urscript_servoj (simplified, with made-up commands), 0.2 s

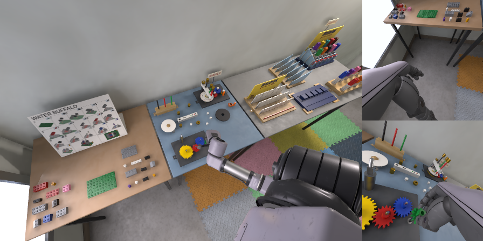R joints -29 14 103 -25 -60 76, 279 -426 85, 0 0 -100, 54 -84 1, 13, tips 15 33 124, 22 61 125, 5 61 125, -12 43 56, -28 40 50. L joints -62 26 133 20 -56 34, 77 288 132, -41 -34 -84, -86 -17 49, 96, tips 15 12 123, 26 -105 124, 5 -106 125, -16 -106 122, -40 -102 103. Torso joints 621. Base. Head -53 60. Camera 200 -53 936, 30 -40 -87, -80 -60 0
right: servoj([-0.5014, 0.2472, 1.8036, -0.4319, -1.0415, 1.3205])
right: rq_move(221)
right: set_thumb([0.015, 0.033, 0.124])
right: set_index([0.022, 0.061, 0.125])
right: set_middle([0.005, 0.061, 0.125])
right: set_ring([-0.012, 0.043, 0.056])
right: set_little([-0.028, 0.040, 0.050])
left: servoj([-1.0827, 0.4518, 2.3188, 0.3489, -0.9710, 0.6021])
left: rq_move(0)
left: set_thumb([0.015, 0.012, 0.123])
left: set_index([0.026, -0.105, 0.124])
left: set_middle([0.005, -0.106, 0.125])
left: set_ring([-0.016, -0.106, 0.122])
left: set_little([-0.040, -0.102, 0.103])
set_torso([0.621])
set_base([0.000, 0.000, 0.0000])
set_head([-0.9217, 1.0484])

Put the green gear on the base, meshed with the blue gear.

right: servoj([-0.4995, 0.2484, 1.7880, -0.4182, -1.0315, 1.3304])
right: rq_move(255)
right: set_thumb([0.017, 0.049, 0.119])
right: set_index([0.021, 0.053, 0.123])
right: set_middle([0.005, 0.053, 0.121])
right: set_little([-0.028, 0.040, 0.051])
